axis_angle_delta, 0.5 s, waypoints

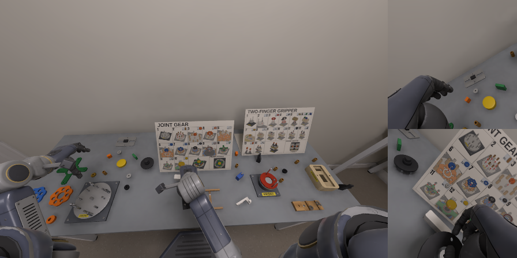R 364 24 106, -4 0 -100, 99 11 -4, 10, tips 18 29 107, 18 63 107, 6 45 63, -10 42 56, -22 42 51. L 406 439 252, 17 3 -98, -97 -17 -17, 95, tips 15 9 124, 21 -101 126, 4 -102 125, -13 -103 122, -28 -102 104. Base. Head -3 46. Camera 112 -2 727, 70 -4 -72, -5 -100 0

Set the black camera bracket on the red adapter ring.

right position: 1.4 -18.3 2.3; rotation: -0.22 0.56 -0.80 3.4; gripper: 0.0; thumb: 0.0 0.6 -0.4; index: 0.1 -0.6 -0.3; middle: 0.0 0.0 0.0; ring: -0.1 0.0 0.0; little: 0.1 0.0 0.0
left position: 0.0 0.0 0.0; gripper: 9.5; thumb: 0.0 0.0 0.0; index: 0.0 -0.1 0.0; middle: 0.0 0.0 0.0; ring: 0.0 0.0 0.0; little: 0.0 0.0 0.0
base: 0.0 0.0 0.0
